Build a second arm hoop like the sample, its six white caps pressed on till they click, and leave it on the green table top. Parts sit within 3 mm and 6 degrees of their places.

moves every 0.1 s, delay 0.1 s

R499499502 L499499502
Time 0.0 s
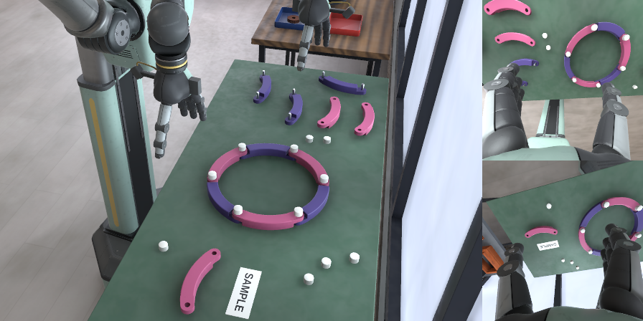C538 R469654469500600500539500592126t500425645i523574647m500574647r477574647e398574498 L547650552500600499462499407126t500576645i523426647m500426647r477426647e508578621

R499497502 L499497502
R499491501e502493499 L499492502e500494497
R499484501e502485499 L499485502e501486498
R499478502e503479499 L499479502e500481497
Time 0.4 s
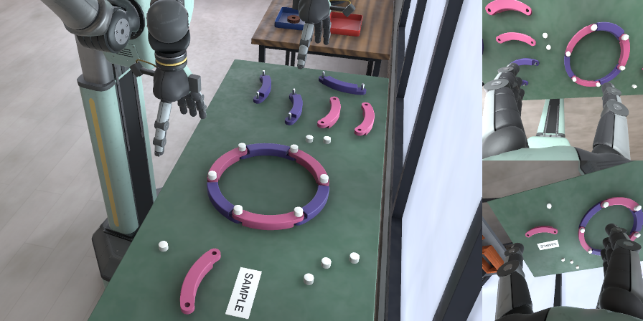C538 R469651469500600500539500592126t500425645i523574647m500574647r477574647e398570498 L547646552500600499462499407126t500576645i523426647m500426647r477426647e507575621

R499474502e503477501 L499474502e497480496
R500472502e503476502 L499473502e496479495
R500476502e503478500 L499476502e498480496
R499479501e503480499 L499479502e500481497
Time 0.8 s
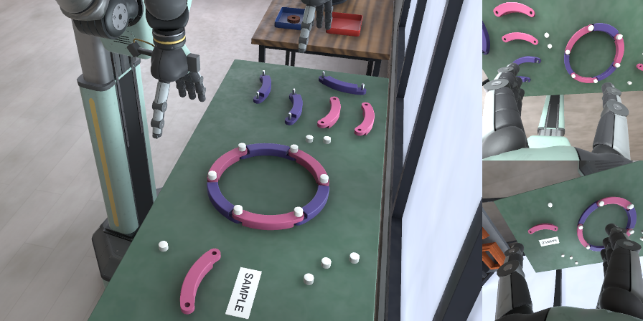C538 R469640470500600500539500592126t500425645i523574647m500574647r477574647e399560499 L547635552500600499462499407126t500576645i523426647m500426647r477426647e507565620

R499478501e503479499 L500479501e499481497
R500479501e502480499 L500480501e500481497
R500479502e502480499 L499479502e500481498
R499479502e502480499 L498479503e500481498
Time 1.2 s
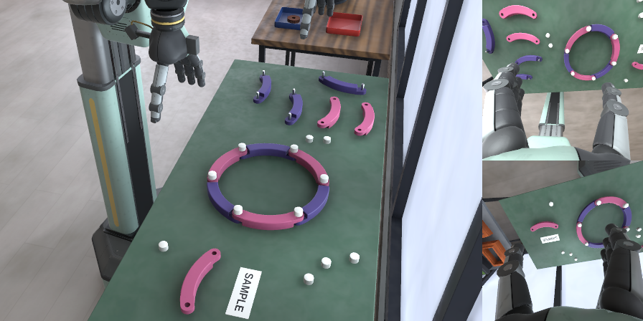C538 R469631469500600500539500592126t500425645i523574647m500574647r477574647e399551499 L547626552500600499462499407126t500576645i523426647m500426647r477426647e507556620

R499479502e502480499 L499479502e500481498
R499482502e502481498 L499482502e502482498
R499486502e502484496 L499487502e504485499
hold
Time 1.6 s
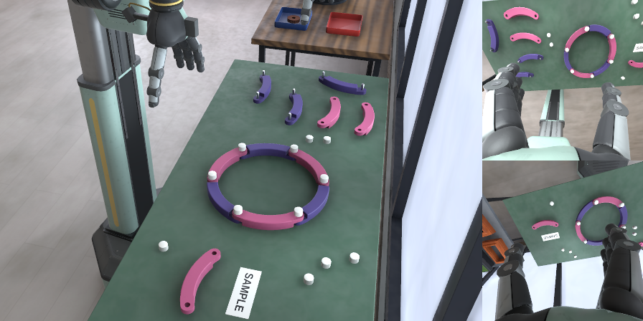C538 R469623469500600500539500592126t500425645i523574647m500574647r477574647e398543498 L547618552500600499462499407126t500576645i523426647m500426647r477426647e508547621

hold
hold
hold
L499498502
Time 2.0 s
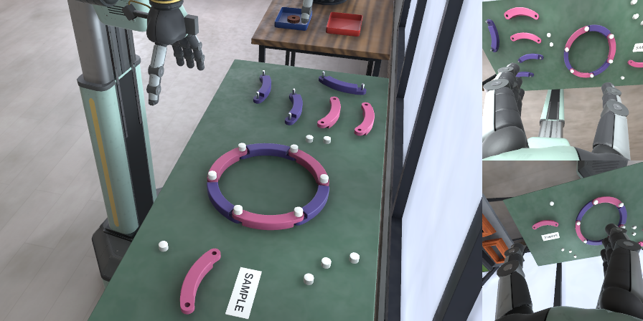C538 R469623469500600500539500592126t500425645i523574647m500574647r477574647e398543498 L547619552500600499462499407126t500576645i523426647m500426647r477426647e508547621

R499498502 L499499503t500498500i500502500m500502500r500502500
L498503507500498500500t500495500i500505500m500505500r500505500
L497509512500494500500t500492500i500508500m500508500r500508500e509498513
L494520522500488500500t500490500i500510500m500510500r500510500e520499527
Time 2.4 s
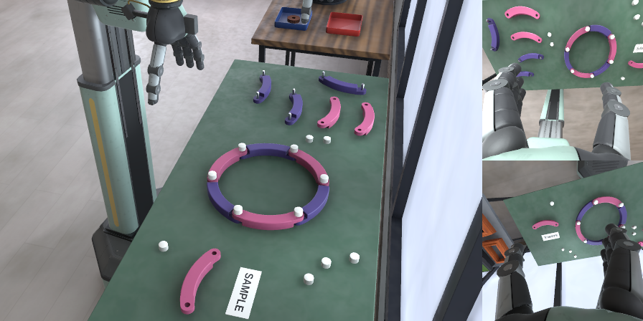C538 R469623469500600500539500592126t500425645i523574647m500574647r477574647e398543498 L547621554500600500466500406123t500571645i523431647m500431647r477431647e510546624

L492529532499483500500t500490500i500511500m500511500r500511500e530505537
L491537540499479500500t500491500i500511500m500511500r500511500
L489543545500476499500t500493500i500511500m500511500r500511500
L488545547500474499500t500494500i500511500m500511500r500511500
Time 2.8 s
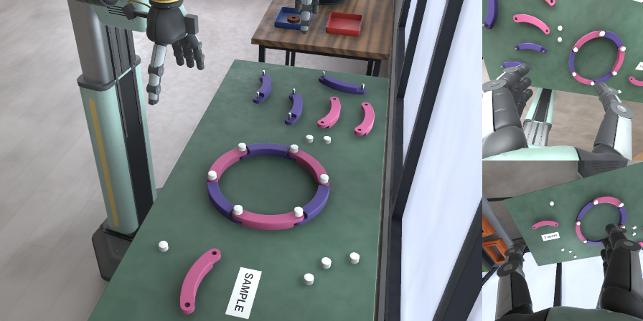C538 R469623470500600500539500592126t500425645i523574647m500574647r477574647e398543498 L543637570501600499497499400099t500561646i523444647m500444647r477444647e525551643

L488545546500474500500t500494500i500511500m500511500r500511500
L488545546500474501500t500493500i500511500m500511500r500511500
L488545545500474500500t500492499i500511500m500511500r500511500e520525534
L489546546500474500500t500491499i500512500m500512500r500512500e516525532
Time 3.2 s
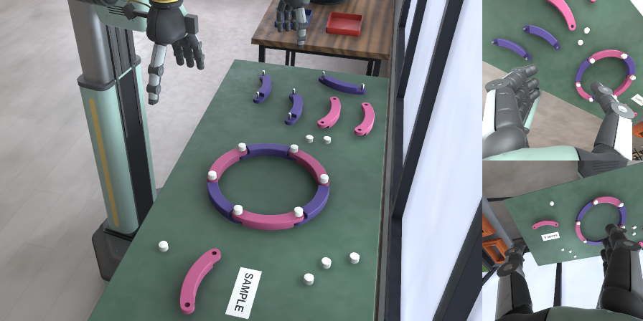C538 R469623469500600500539500592126t500425645i523574647m500574647r477574647e398543498 L538658590501600499536499407080t500554646i523457647m500457647r477457647e536562661

L489546547500474500500t500490500i500505500m500505500r500505500e514527532
L489546547500474500500t500490500i500505500m500505500r500505500e512530532
L488546546500474501500t500490500i500504500m500504500r500504500
L489545545500474501500t500490500
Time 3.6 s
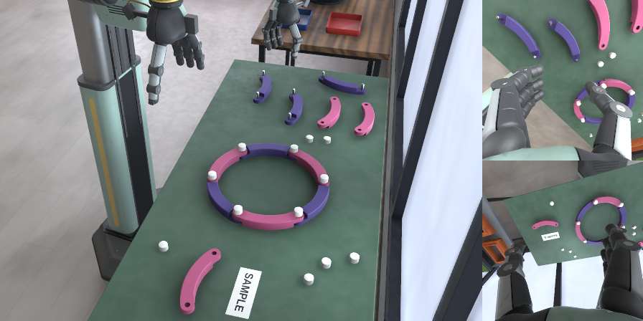C538 R469623470500600500539500592126t500425645i523574647m500574647r477574647e398543498 L533678610500600500569499428063t500544645i523464647m500464647r477464647e541575676

L489546546500474500500t500499500i500502500m500502500r500502500
L489547546500474500500t500490499i500507499m500507499r500507499
L489546545500474500500t500498500i500501500m500501500r500501500
L489542542500476500500e495538536
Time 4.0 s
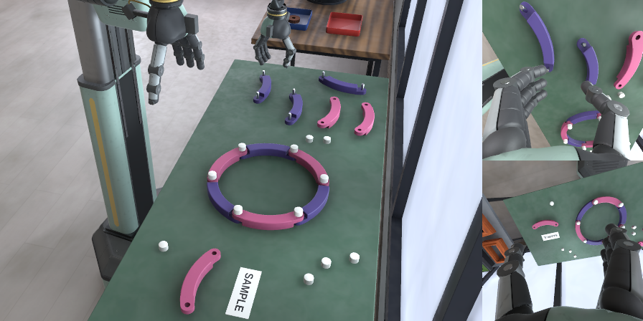C538 R469623470500600500539500592126t500425645i523574647m500574647r477574647e398543498 L528699629500600500592500460050t500537645i523469646m500469646r477469646e542590691

L491535536500480500500t500499500i500497500m500497500r500497500e491539536
L494525525500486500500i500498500m500498500r500498500e491532527
L495516516500491500500
L498506507
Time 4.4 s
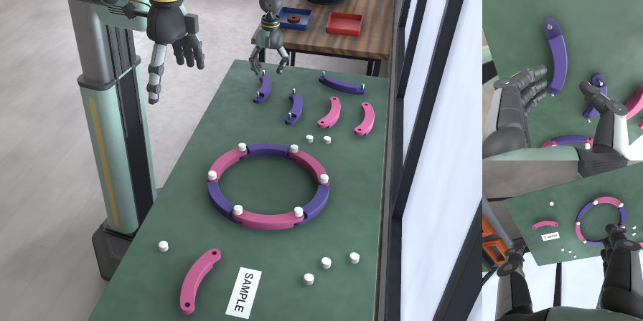C538 R469623470500600500539500592126t500425645i523574647m500574647r477574647e398543498 L525711641500600500598500483053t500536645i523466647m500466647r477466647e538604703

L499502502500499500500
hold
hold
L499499501
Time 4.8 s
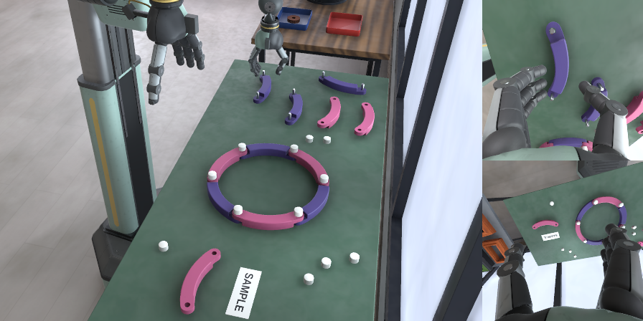C538 R469623470500600500539500592126t500425645i523574647m500574647r477574647e398543498 L525712642500600500599500484052t500536645i523466647m500466647r477466647e538604704

hold
L499499501
L499498501
hold
L499499501
hold
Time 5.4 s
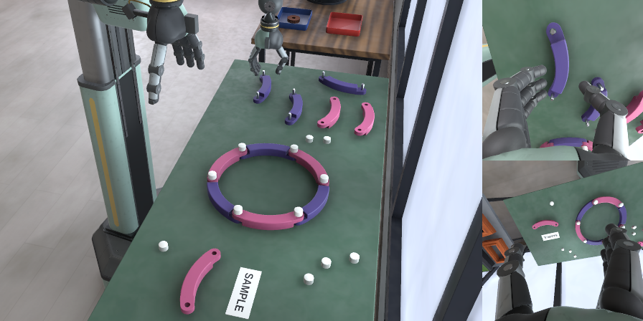C538 R469623470500600500539500592126t500425645i523574647m500574647r477574647e398543498 L525712642500600500599500483052t500536645i523466647m500466647r477466647e538604704

hold
L498514501t500497500i500503500m500503500r500503500
L496529501t500493500i500507500m500507500r500507500
L497531500t500490500i500510500m500510500r500510500
L499525500t500488500i500512500m500512500r500512500
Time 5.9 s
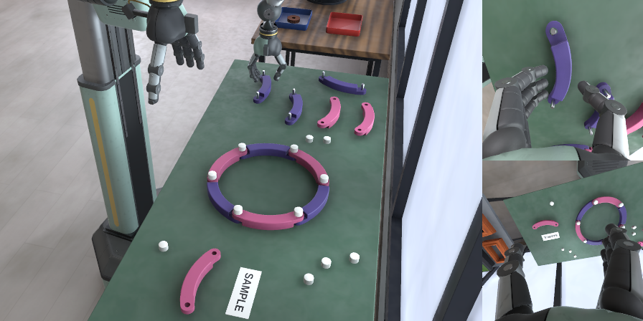C538 R469623470500600500539500592126t500425645i523574647m500574647r477574647e398543498 L524721642500600501599501483043t500532645i523471647m500471647r477472647e539610702

L499516500499499499500t500497500i500501500m500501500r500501500e498516502
L499507500t500494498i500503499m500503499r500503499e497511504
Lt500489496i500506498m500506498r500506498e498506503
Lt500483494i500510497m500510497r500510497
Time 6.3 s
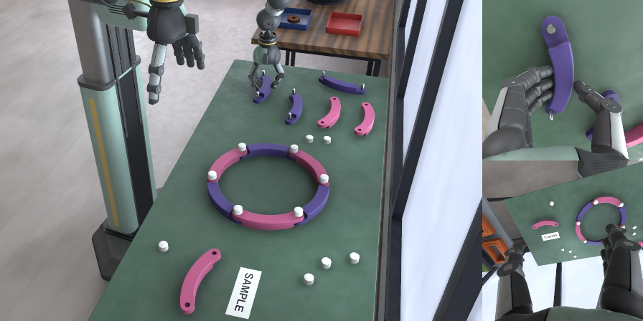C538 R469623470500600500539500592126t500425645i523574647m500574647r477574647e398543498 L524726642500600500599500484030t500524644i523477646m500477646r477477646e538614703

Li500509498m500509498
Lt500486496i500509498m500506499r500509498
hold
L499498501
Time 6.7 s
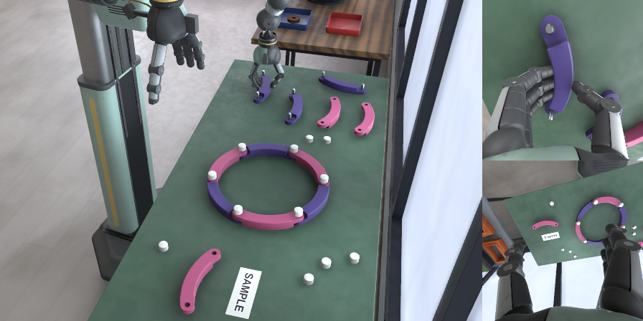C538 R469623470500600500539500592126t500425645i523574647m500574647r477574647e398543498 L524726642500600500599500484026t500523644i523478646m500480646r477478646e538615703

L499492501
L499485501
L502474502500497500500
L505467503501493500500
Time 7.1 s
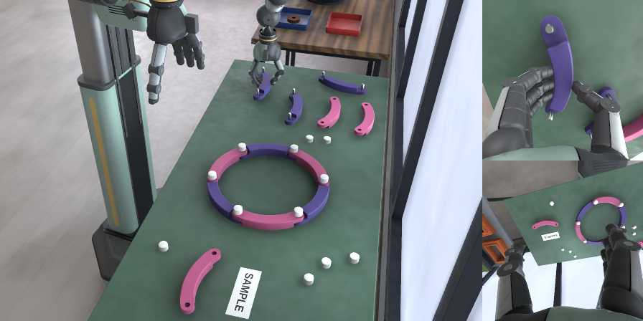C538 R469623470500600500539500592126t500425645i523574647m500574647r477574647e398543498 L525720642500600500599500486026t500523644i523478646m500480646r477478646e537611705

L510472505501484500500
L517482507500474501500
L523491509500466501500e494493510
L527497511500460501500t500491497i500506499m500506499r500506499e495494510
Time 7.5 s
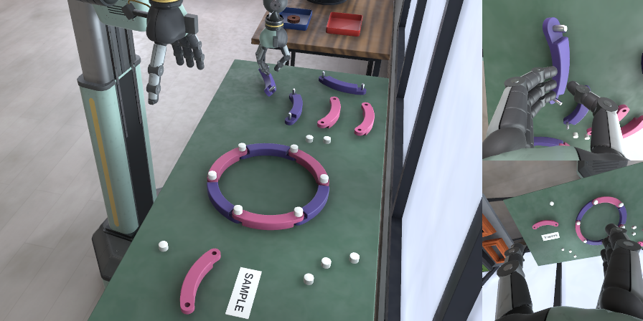C538 R469623470500600500539500592126t500425645i523574647m500574647r477574647e398543498 L532711645499600500597500523010t500512641i523485644m500484645r477485644e535606710

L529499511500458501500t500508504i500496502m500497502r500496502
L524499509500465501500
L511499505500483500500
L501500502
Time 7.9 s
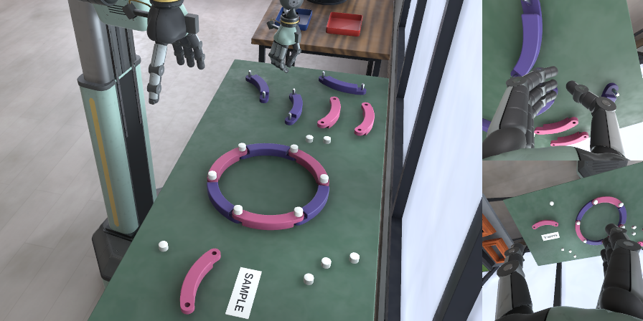C538 R469623470500600500539500592126t500425645i523574647m500574647r477574647e398543498 L542711649498600500576502565018t500518644i523482646m500482647r477482646e533606713

Lt500503501
L499499500500500500500m500499500
L504499500500499500500t500505500i500496500m500495500r500496500
L510498500500498500500t500508500i500492500m500492500r500492500
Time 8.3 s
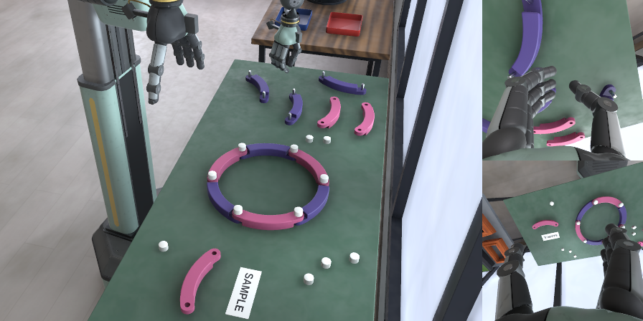C538 R469623470500600500539500592126t500425645i523574647m500574647r477574647e398543498 L542711649498600500576501565022t500521645i523481646m500481647r477481646e533606713

L520498499500497500500t500511500i500489500m500489500r500489500
L532497497500495499500t500512500i500488500m500488500r500488500
L543498496500492499500t500510500i500491500r500491500
L549499496500491500500
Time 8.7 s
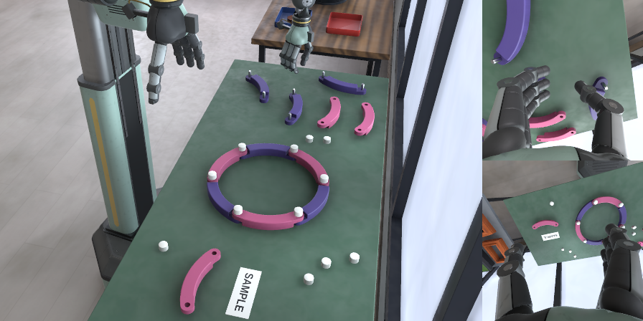C538 R469623470500600500539500592126t500425645i523574647m500574647r477574647e398543498 L556710647499600500570501571046t500532645i523469646m500469647r477469646e535606709

L552501496500491499500e513499478
L553503496500490499500e514499473
L549504496500491499500
L542505496500493499500
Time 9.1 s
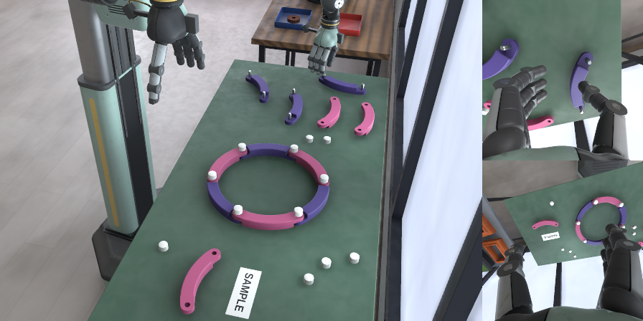C538 R469623470500600500539500592126t500425645i523574647m500574647r477574647e398542498 L579712646499600500560501580051t500535645i523467646m500467647r477467646e541606699

L532505497500494499500
L519503499500496499500
L509501500
L502500501
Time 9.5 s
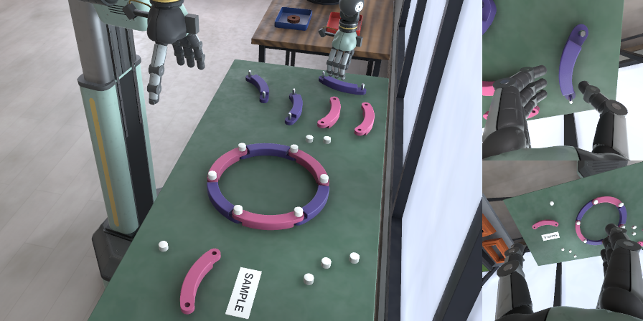C538 R469623470500600500539500592126t500425645i523574647m500574647r477574647e398543498 L589713645499600500555500584051t500535645i523467646m500467647r477467646e543608692

hold
hold
L499513501t500499500m500501500
L499527502t500496500i500504500m500505500r500504500
